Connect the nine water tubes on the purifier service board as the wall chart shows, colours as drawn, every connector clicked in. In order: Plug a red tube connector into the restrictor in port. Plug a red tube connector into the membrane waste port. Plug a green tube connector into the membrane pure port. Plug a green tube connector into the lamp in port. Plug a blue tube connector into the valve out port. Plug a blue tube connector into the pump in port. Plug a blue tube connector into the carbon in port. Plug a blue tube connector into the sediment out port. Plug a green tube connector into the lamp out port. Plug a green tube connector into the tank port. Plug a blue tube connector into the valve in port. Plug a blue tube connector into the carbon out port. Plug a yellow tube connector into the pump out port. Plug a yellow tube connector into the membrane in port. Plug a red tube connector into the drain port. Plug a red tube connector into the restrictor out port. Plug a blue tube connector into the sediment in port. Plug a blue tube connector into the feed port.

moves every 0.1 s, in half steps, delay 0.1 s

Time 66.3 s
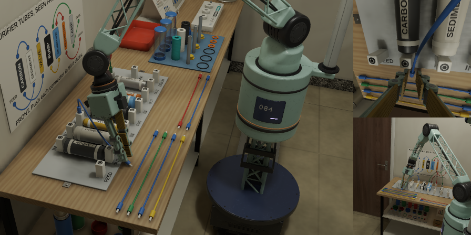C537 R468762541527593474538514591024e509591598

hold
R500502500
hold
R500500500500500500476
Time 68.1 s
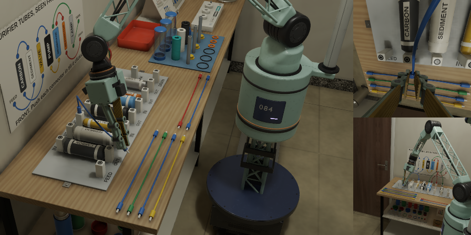C537 R465749543525593474538515591013e513584603

R496490502
hold
hold
hold
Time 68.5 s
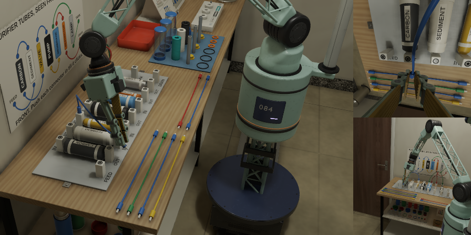C537 R465747544526593474538515591013e514582604

R498490508508502502500
R494478520516504502500
R489462538530506506500
R481456556542510509500
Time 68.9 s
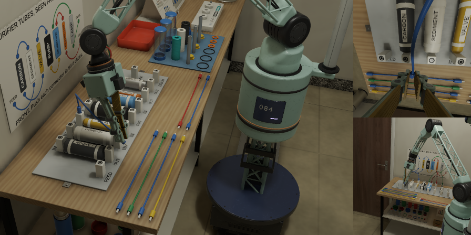C537 R464745546525594478540510591013e515581604

R473456568548512515500
R467466575550512519500
R463478577546510523500
R459486579544510529500
